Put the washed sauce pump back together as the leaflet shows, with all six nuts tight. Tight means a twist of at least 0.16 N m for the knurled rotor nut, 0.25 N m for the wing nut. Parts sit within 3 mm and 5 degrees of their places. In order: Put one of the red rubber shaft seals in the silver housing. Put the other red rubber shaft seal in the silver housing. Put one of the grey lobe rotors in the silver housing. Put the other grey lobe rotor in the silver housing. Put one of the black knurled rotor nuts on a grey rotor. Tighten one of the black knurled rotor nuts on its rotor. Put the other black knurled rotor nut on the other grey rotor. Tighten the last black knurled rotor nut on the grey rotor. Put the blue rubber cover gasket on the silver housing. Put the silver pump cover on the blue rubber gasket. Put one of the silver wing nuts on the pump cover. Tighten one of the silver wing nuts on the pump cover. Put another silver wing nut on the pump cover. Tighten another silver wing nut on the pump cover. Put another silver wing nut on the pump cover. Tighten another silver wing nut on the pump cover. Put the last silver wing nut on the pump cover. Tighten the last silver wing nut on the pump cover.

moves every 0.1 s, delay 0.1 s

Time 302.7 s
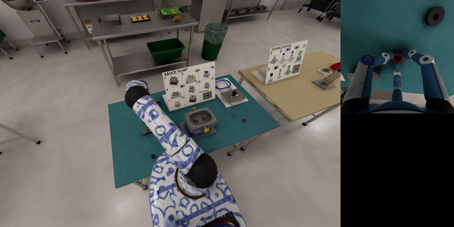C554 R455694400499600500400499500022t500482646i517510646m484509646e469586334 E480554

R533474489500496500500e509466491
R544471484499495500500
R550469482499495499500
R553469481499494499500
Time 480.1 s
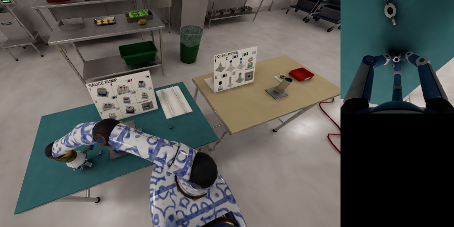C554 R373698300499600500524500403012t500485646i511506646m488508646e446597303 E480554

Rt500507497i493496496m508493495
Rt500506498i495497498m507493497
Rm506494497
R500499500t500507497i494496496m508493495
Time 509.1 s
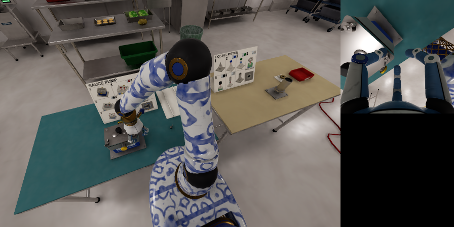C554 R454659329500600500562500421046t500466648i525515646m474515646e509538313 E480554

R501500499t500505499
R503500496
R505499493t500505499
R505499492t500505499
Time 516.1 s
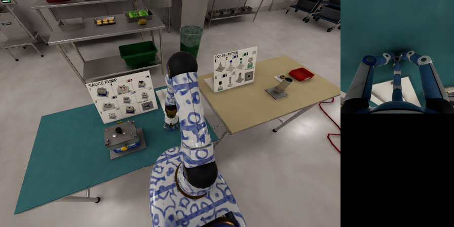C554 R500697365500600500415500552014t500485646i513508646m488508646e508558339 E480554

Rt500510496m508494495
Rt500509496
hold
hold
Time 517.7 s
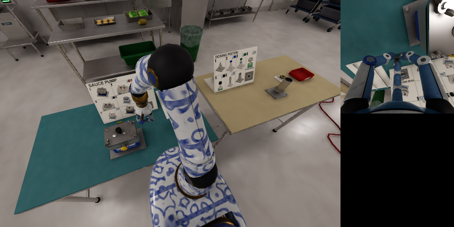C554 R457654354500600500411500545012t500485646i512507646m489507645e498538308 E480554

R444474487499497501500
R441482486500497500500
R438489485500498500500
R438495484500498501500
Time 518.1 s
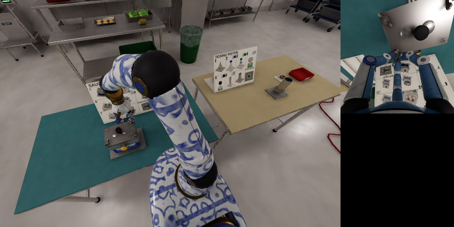C554 R431645347500600500409500542012t500485646i512507646m489507645e489542306 E480554

R439504485500497501500
R442512485500497501500
R457518489500498501500i494492496m505494497
R475520494
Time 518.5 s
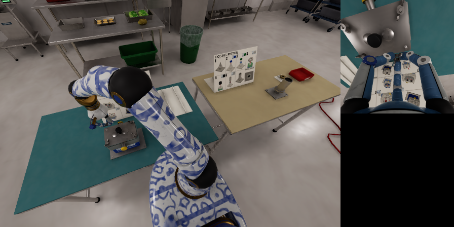C554 R408649341500600499408501538012t500485646i513507646m489507645e474553308 E480554

R490513498
R498505500
hold
hold
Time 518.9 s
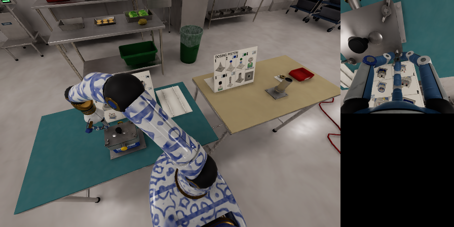C554 R405653340500600500408500538013t500485647i513507646m489507645e471555309 E480554

R500504500t500510495m504493497
R501507500
R501507500
R500505500
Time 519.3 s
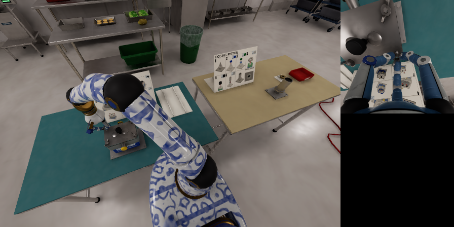C554 R405655340499600500408500538012t500485647i512507645m488507645e471556309 E480554

R500504500
R500504500
hold
hold
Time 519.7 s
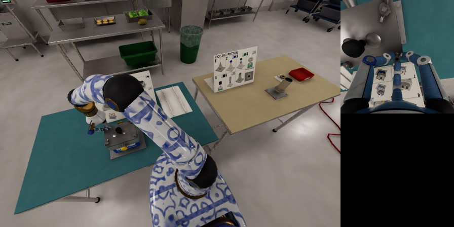C554 R405657340499600500408500538012t500485647i512507645m488507645e470556309 E480554

hold
R500502500
R500505500t500511495i495492497m503494498
R500506500
R501505500
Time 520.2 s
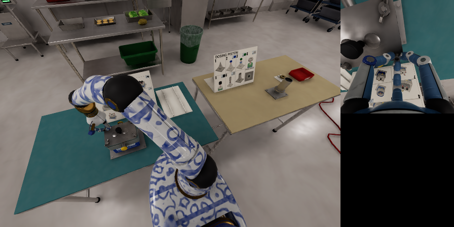C554 R405659340499600500408500538013t500485647i512507646m488507646e470557310 E480554

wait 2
Rt500505497i498496498m502496498
Rt500499500i500499500m500499500
Ri501500500m499500500
R500501500t500498500i502500500m498501500
Rt500498500i502501500m497501500
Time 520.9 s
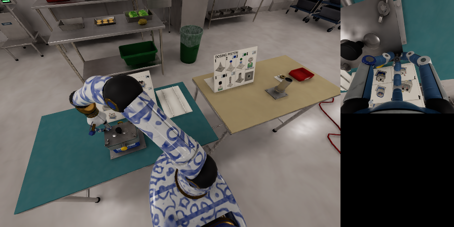C554 R405659340499600500408499538015t500484647i513508646m487508646e470557310 E480554

Rt500497500i503501500m497501500
Rt500492500i509504500m492504500
Rt500488500i512506500m489506500
hold
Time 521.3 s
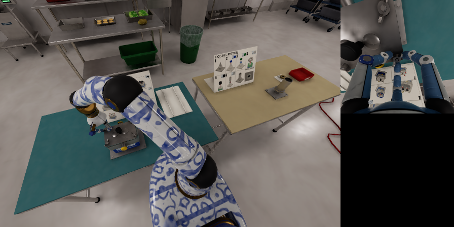C554 R405659340499600500408500538032t500475647i521512646m480512646e470557310 E480554

Ri505503501m494503501
hold
hold
R497498499
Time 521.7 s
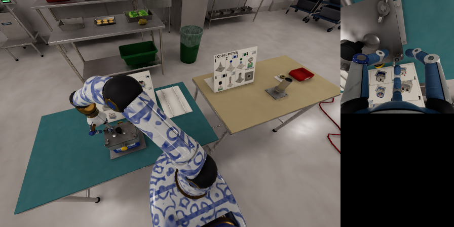C554 R405659340499600500408500538043t500470647i526515647m474515647e470557310 E480554

R491495499
R486495496
R483498492
R482500495501500500500
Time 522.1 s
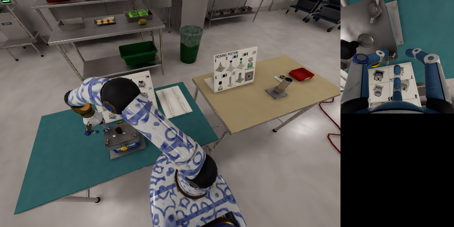C554 R399658338499600499408500538043t500470647i526515647m474515647e467560309 E480554

R481500504
R484500513
R491500519t500504499
R501500521t500505499
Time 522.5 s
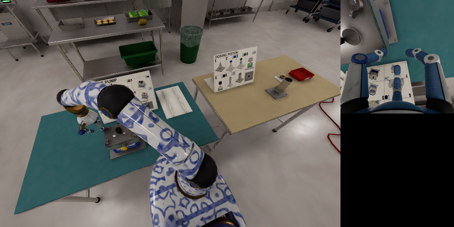C554 R393658343500600500408500538046t500467647i526515647m474515647e463566311 E480554

R510500519t500505499
R517501513t500504499
R522501505
R521500495t500498501
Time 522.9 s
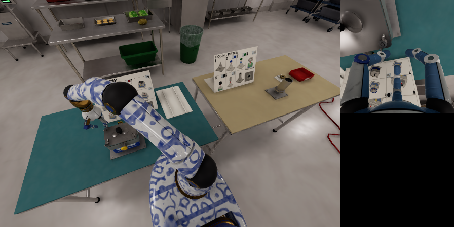C554 R399658348499600500408499538040t500475645i526515647m474515647e466564313 E480554

R516500486
R508500481t500495502
R499500479t500494502
R490500482t500494501
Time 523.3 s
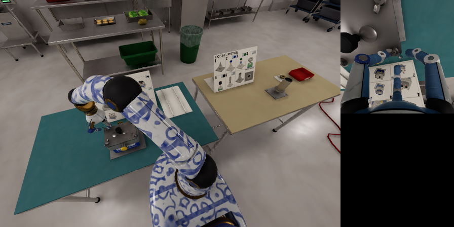C554 R403658341499600501408499538042t500472647i526515647m474515647e469558310 E480554

R483500487t500495501
R479500497t500498500
R480500506
R485500514t500503499
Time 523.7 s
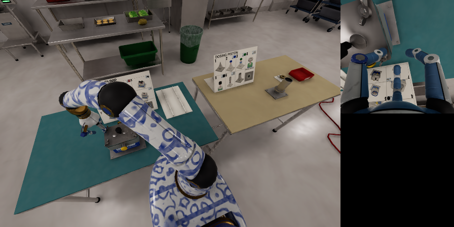C554 R395658339500600500407500538047t500464648i526515647m474515647e464564309 E480554

R493500520t500506499
R502501521t500507498
R513500521t500508498
R519500513
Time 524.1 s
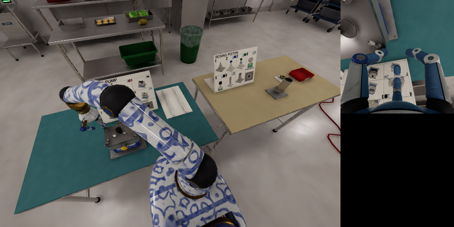C554 R395658347499600500408499538042t500472646i526515647m474515647e464567313 E480554

R522500502500499500500
R520500493t500498501
R515500485t500496502
R506501480t500494502
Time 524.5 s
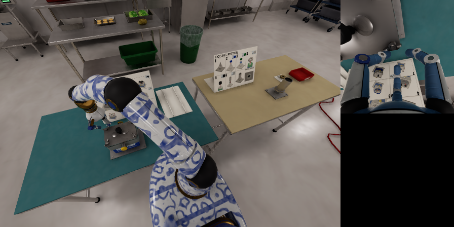C554 R403658345499600500407499538040t500475645i526515647m474515647e469560312 E480554

R496500479t500494502
R487500483t500494501
R481500489
R479500499
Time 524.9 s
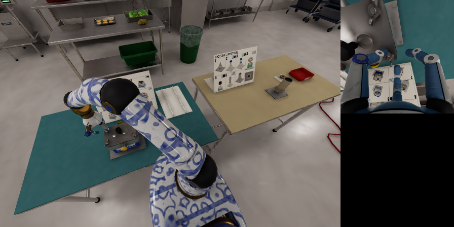C554 R398658338500600500407500538046t500466647i526515647m474515647e466560309 E480554

R481500509
R487500516t500504499
R495500521t500506499
R505500521t500507499
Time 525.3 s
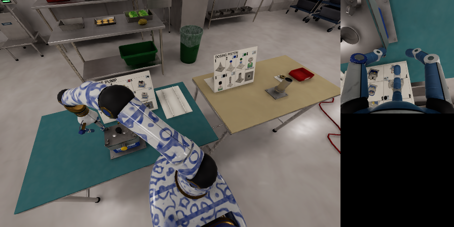C554 R393658344500600500407500538046t500466647i526515647m474515647e462567312 E480554

R515500518t500507499
R520500510t500504499
R522501500
R519500491t500497501
